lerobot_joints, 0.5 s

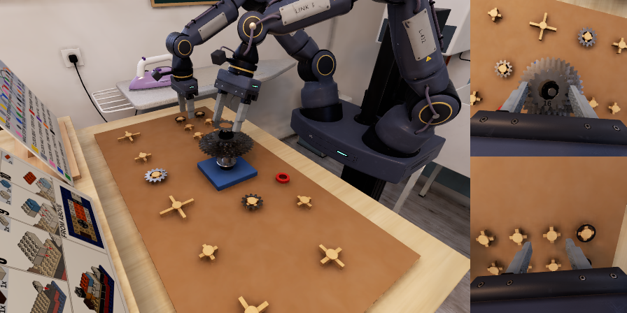R joints 16 37 7 77 -27 65 -1, 537 -352 89, -1 -1 -100, 3 -100 1, 56. L joints -50 49 -24 73 -16 56 48, 558 -53 178, 37 5 -93, 14 -99 0, 67. Torso joints 508. Base. Camera 879 460 482, -46 -68 -56, -83 56 0
{"right_j1.pos": 16.2, "right_j2.pos": 36.5, "right_j3.pos": 6.6, "right_j4.pos": 77.0, "right_j5.pos": -27.0, "right_j6.pos": 65.4, "right_j7.pos": -1.4, "right_grip.pos": 51, "left_j1.pos": -50.2, "left_j2.pos": 48.7, "left_j3.pos": -23.5, "left_j4.pos": 73.3, "left_j5.pos": -16.3, "left_j6.pos": 55.6, "left_j7.pos": 48.1, "left_grip.pos": 61, "t1.pos": 507.9, "forward.pos": 0.0, "left.pos": 0.0, "turn_left.pos": 0.0}

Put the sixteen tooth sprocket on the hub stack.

{"right_j1.pos": 25.0, "right_j2.pos": 39.9, "right_j3.pos": 5.8, "right_j4.pos": 71.8, "right_j5.pos": -26.5, "right_j6.pos": 63.2, "right_j7.pos": -10.1, "right_grip.pos": 51, "left_j1.pos": -51.3, "left_j2.pos": 49.8, "left_j3.pos": -23.6, "left_j4.pos": 75.2, "left_j5.pos": -16.3, "left_j6.pos": 53.4, "left_j7.pos": 50.1, "left_grip.pos": 52, "t1.pos": 508.1, "forward.pos": 0.0, "left.pos": -0.1, "turn_left.pos": 0.0}
